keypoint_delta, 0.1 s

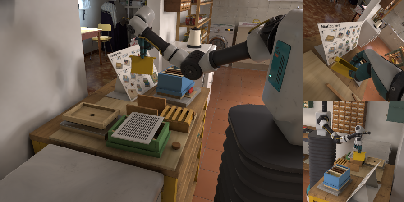R -41 282 1167, -3 100 -1, 9 2 100, 17, tips 15 32 124, 24 64 125, 7 64 125, -11 43 56, -22 42 51. Base. Camera 572, 1 42 91, 100 -1 0

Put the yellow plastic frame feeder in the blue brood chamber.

R506495505500501519501500489t501515495i499493498m499491497r500499500l501500500 B500500500
